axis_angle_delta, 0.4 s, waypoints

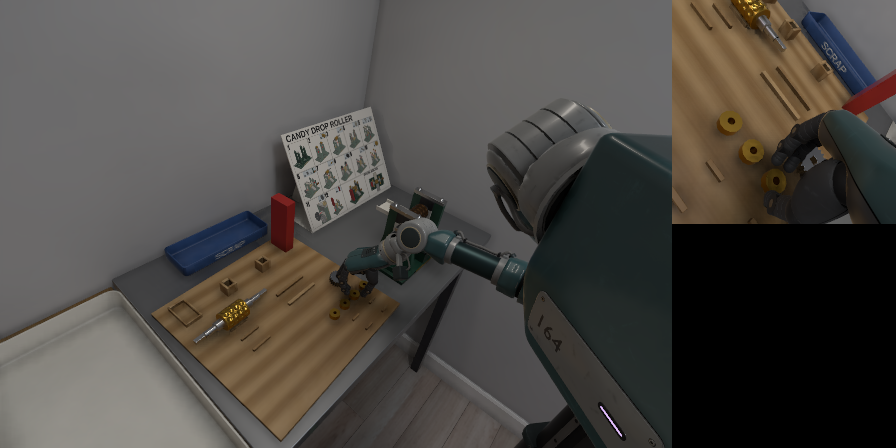R 146 -446 41, 0 0 -100, 92 -40 0, 25, tips 15 27 124, 24 66 125, 6 68 126, -10 43 56, -22 42 51. Base. Camera 351 146 703, -18 -78 -60, -98 14 11

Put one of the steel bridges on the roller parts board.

position: -2.4 -2.2 8.1; rotation: 0.00 0.00 -1.00 24.8; gripper: 3.5; thumb: 0.0 -0.5 0.0; index: 0.0 0.5 0.0; middle: 0.0 0.4 -0.1; ring: 0.0 -0.2 0.8; little: 0.1 -0.2 0.6
base: 0.0 0.0 0.0
